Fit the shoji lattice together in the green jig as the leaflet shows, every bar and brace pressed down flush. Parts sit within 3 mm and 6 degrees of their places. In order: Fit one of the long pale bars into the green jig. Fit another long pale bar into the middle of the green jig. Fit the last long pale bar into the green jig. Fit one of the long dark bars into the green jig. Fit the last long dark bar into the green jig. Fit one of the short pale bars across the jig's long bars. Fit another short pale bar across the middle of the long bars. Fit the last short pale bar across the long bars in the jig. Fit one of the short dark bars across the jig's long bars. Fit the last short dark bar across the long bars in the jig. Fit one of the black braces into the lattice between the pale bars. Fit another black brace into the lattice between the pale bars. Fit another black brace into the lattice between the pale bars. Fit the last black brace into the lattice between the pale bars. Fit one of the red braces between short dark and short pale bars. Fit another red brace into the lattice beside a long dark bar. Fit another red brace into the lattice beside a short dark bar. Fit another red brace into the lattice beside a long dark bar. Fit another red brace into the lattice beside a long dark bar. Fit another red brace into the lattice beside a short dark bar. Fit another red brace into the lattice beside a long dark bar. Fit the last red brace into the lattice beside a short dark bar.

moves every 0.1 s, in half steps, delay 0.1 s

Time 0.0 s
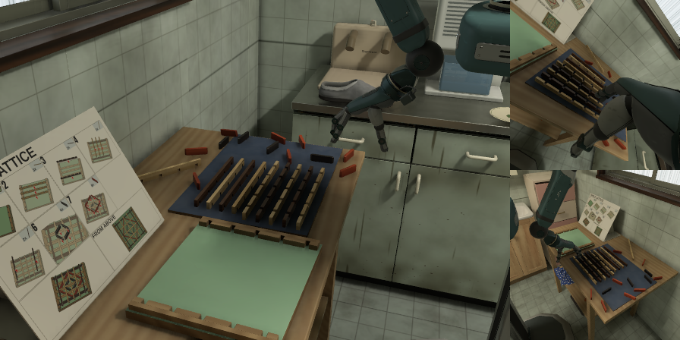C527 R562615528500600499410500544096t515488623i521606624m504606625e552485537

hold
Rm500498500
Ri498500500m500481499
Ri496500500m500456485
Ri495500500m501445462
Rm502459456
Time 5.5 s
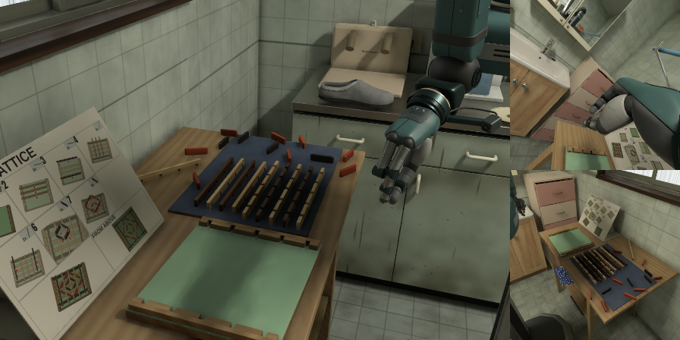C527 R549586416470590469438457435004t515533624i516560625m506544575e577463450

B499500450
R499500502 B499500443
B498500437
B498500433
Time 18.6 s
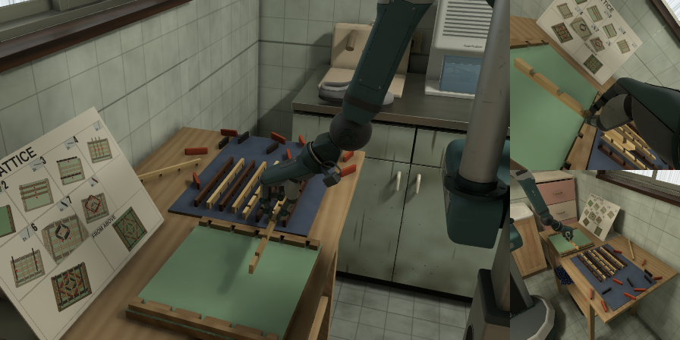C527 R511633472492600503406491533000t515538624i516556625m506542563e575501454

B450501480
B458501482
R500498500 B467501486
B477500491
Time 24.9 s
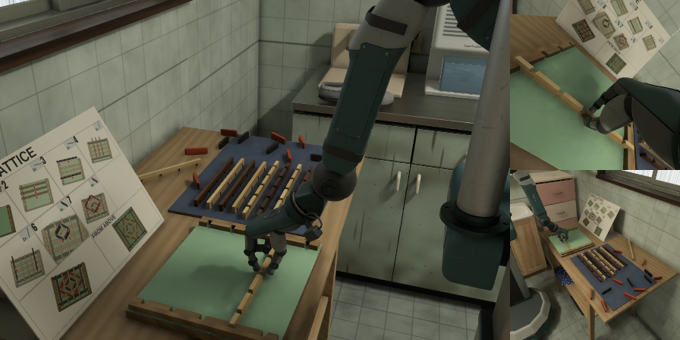C527 R506648453498600499407498537003t515533624i516560626m507542569e561512437

R500484500m500500502
R499470502m500500502
R496454502500498500500m500500502
R474452513504494501500m500500502
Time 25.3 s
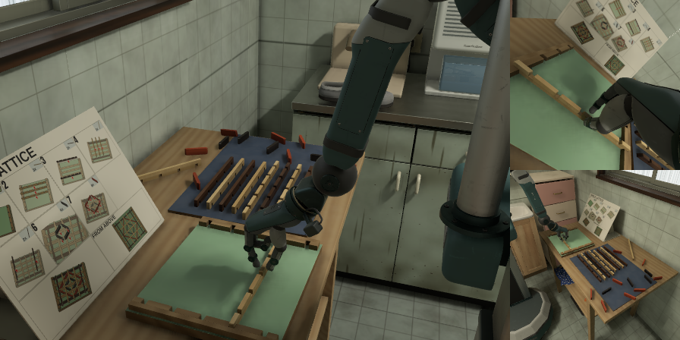C527 R506643453498600499407498537003t515533624i516560626m507542572e564507436

R441470527510490500500m500501502
R415488540513486500500
R405498543513486500500
R408498542514486501500
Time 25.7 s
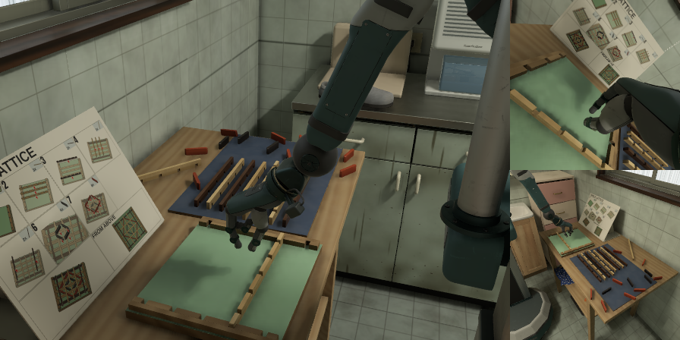C527 R492637460497600506404496529003t515533624i516560626m507543574e562510437

R411498542514484501500
R424500535512488501500
R446500524509492502500
R472500513506494502500
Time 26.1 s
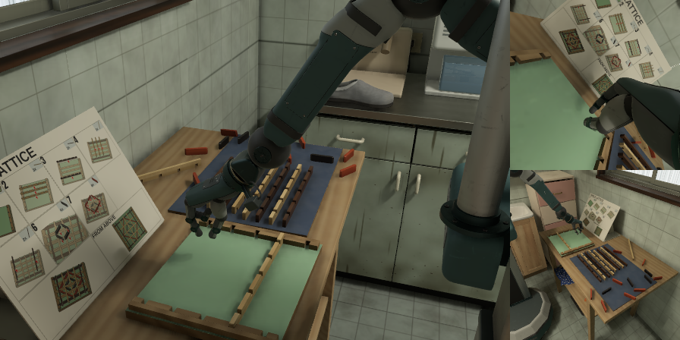C527 R476637467497599514402494520003t515533624i516560626m507543574e557517439

hold
R499500502
hold
hold
B503500499
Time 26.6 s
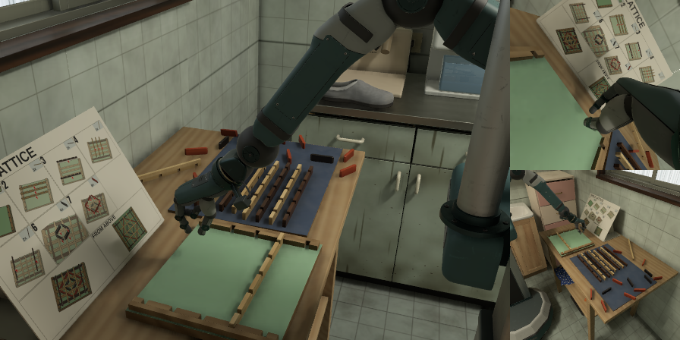C527 R472637469496598517402493517003t515533624i516560626m507543574e556519439

B512500496
B525500492
B538500488
B549499484
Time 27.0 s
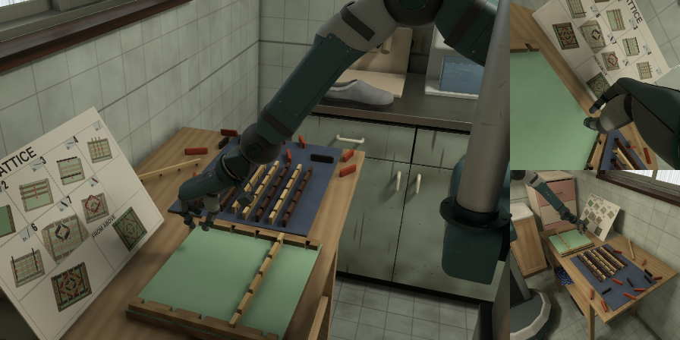C527 R476637478496598517402493519003t515533624i516560626m507543574e561519450

B556499481
B561499480
B563499480
B561499480
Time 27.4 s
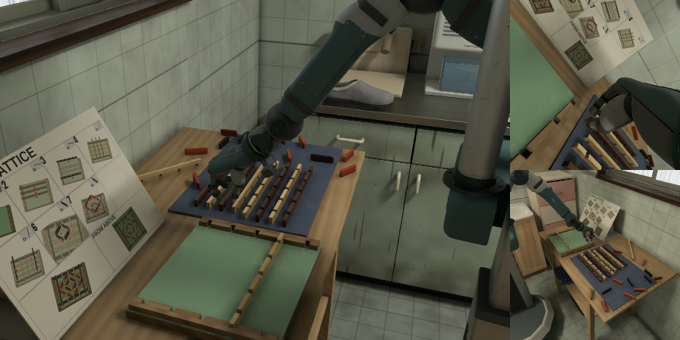C527 R490637510497598517403493524003t515533624i516560626m507543574e573519477

B557499481
B550499483
B540499487
B528500492
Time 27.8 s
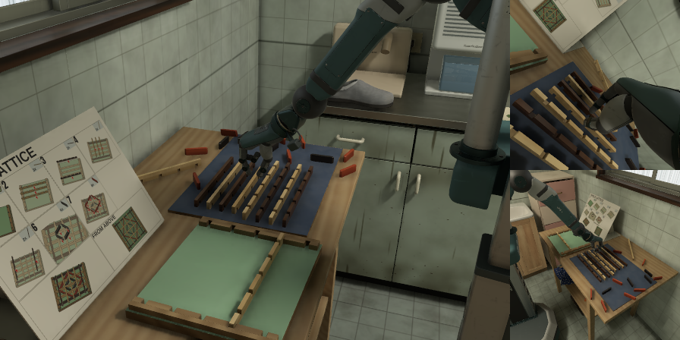C527 R503637536498599517405493529003t515533624i516560626m507543574e583519496

B514500497
hold
hold
hold
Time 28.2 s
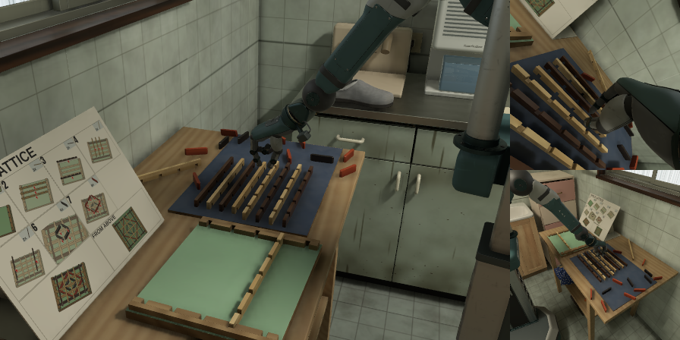C527 R508637544498598517405493530003t515533624i516560626m507543574e587519503

hold
hold
hold
hold
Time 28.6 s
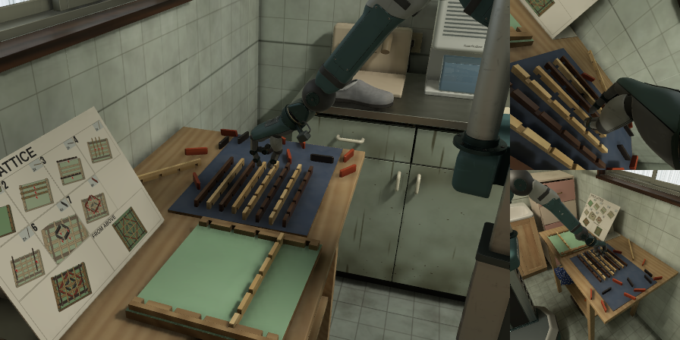C527 R508637545498598517405493530003t515533624i516560626m507543574e587519503

hold
hold
R502518501
R502540504500500500500
R502550504
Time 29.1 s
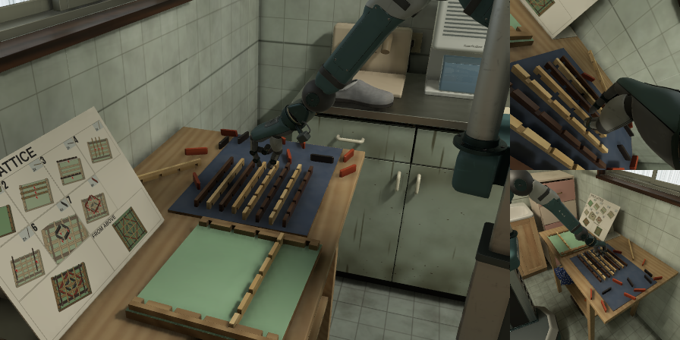C527 R508640545498598517405493531003t515533624i516560626m507543574e586522504

R503550502
R502536501
R502522501
R501510498500500500500
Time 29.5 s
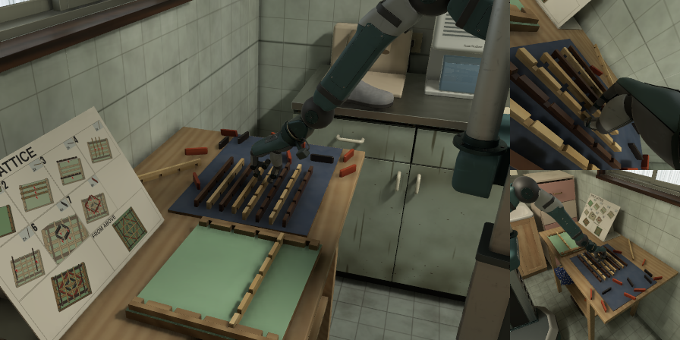C527 R508649545498598517405493531003t515533624i516560626m507543574e584528506

R500502500
R500500500
hold
Rt500505500i500494500
hold
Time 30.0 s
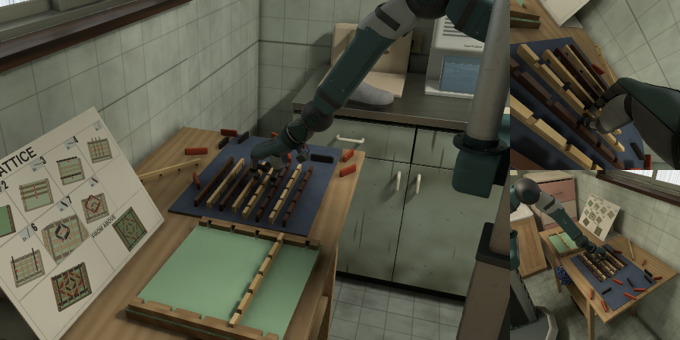C527 R508650545498598517405493531003t515533624i516560626m507543574e584529506

Rt500505500i500493500
Rt500501500i500496499
Rt501505498i502493497m500500499
Rt501509497i502489496m500500497
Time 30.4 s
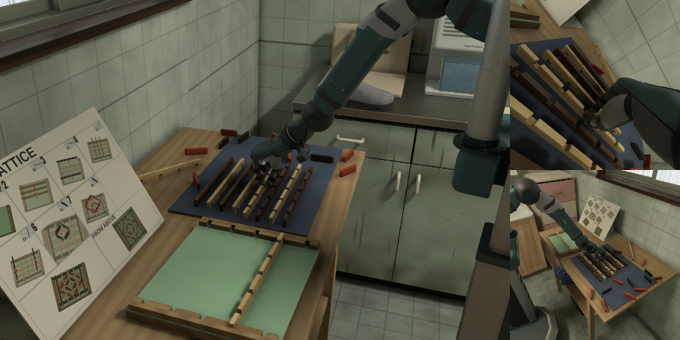C527 R508650545498598517405493531000t515536625i516556627m507543574e584529506

R500498500t501511496
R500490500t501511496m500500497
R500480500m500500497
R501462498i502489496m500500497
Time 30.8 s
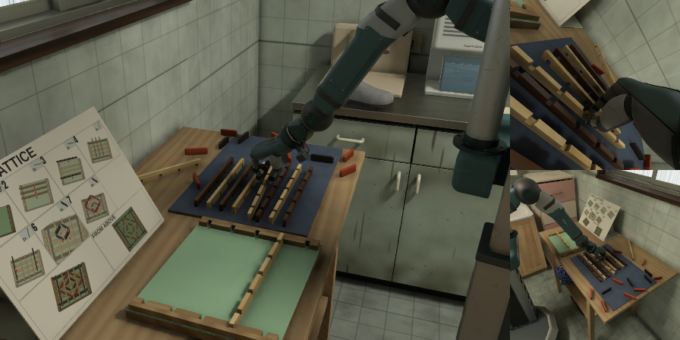C527 R508649545498598517405493531000t515537624i516555626m507543570e584527505

R504444498m500500497
R517430491
R536428480t502510497m500500497
R560454466
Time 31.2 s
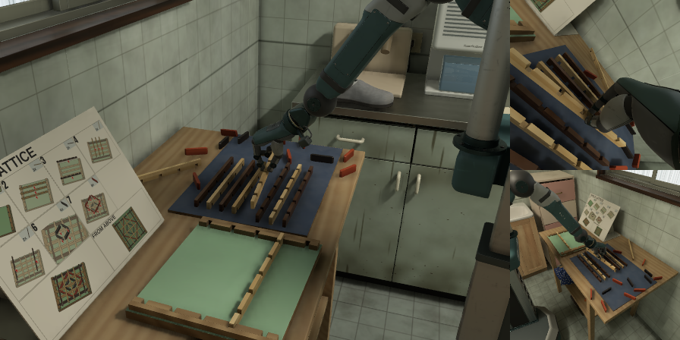C527 R511636544498598518405493531000t515537624i517555626m507544567e590515502

R580482453m500500497
R585498450
R580500453
R561500464m500501499
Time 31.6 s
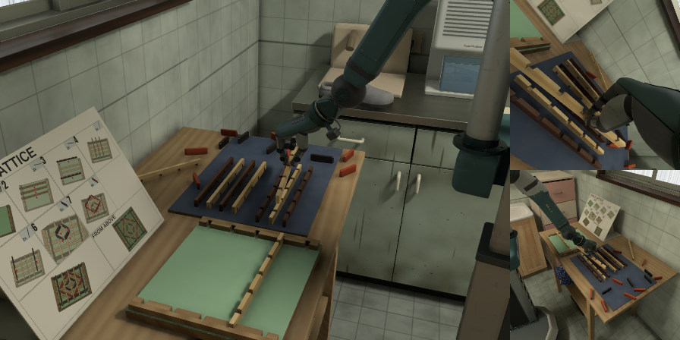C527 R527632534498598518405492530000t515537624i517555626m507544564e596505498

R539500477
R517502488
hold
hold
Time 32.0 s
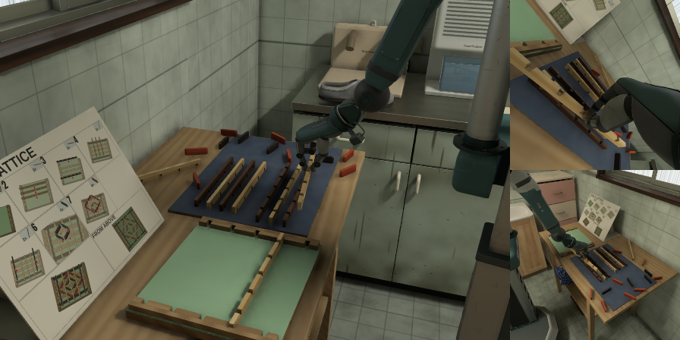C527 R534632530498598517405493530000t515537624i517555626m507545563e598503497

hold
Rt502510497m499498499
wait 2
Rm499498500
hold
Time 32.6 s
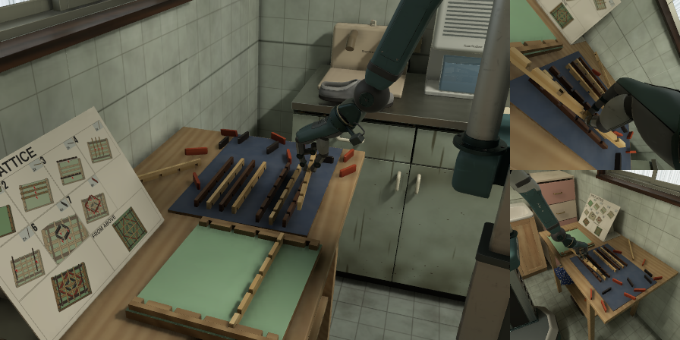C527 R534632530498599517405493530000t515537624i517555626m506541563e598503497

Rm500499501
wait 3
B498500500
B491500500
B482500500
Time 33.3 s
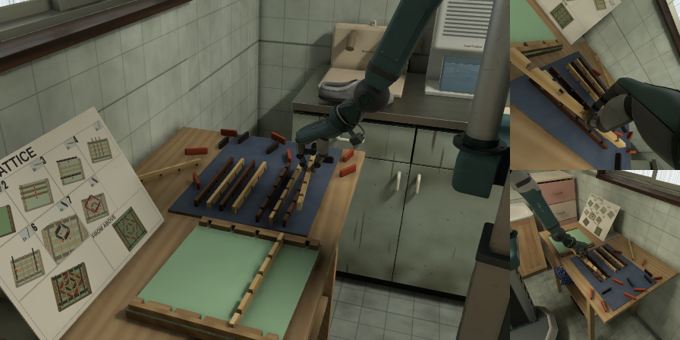C527 R534632529498599517405493530000t515537624i517555626m506541563e597503496

B472500500
B462500500
B453500500
B447500500
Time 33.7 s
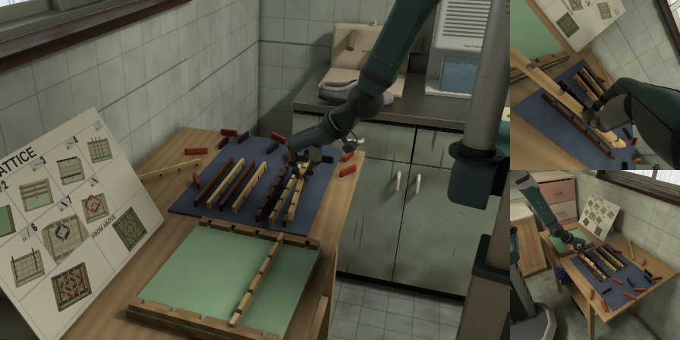C527 R526632515498599517405493530000t515537624i517555626m506541563e590503482

B441500501
B436500500
B433500500
B432500500
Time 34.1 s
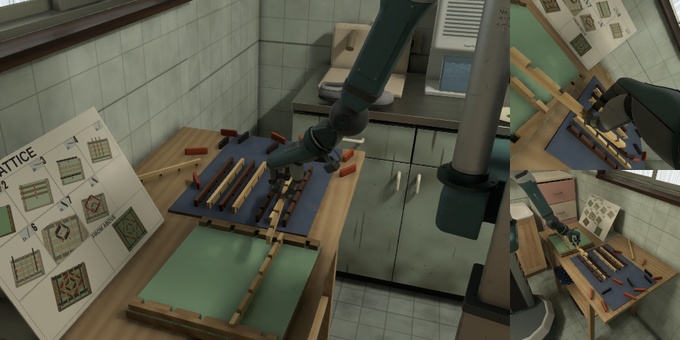C527 R513632491498599517405493530000t515537624i517555626m506541563e577503459

B431500500
B432500500
B435500500
B440500500
